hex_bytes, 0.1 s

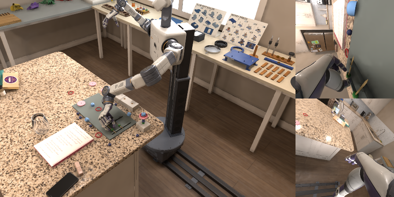R -299 811 2044, 0 100 0, -95 0 -32, 96, tips 15 -12 123, 21 106 124, 4 106 125, -13 107 122, -28 104 102. L -195 1040 1028, 53 65 -54, 71 0 70, 13, tips 15 -27 125, 15 -67 126, 7 -43 74, -10 -40 66, -22 -39 59. Base. Camera 1072, 2 62 79, 100 -3 0

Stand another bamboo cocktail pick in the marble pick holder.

8008008008008008000008008008008008008008008008008008008008008008008077FF811800800800F37800800800800800800800800800800800800800800800800800800
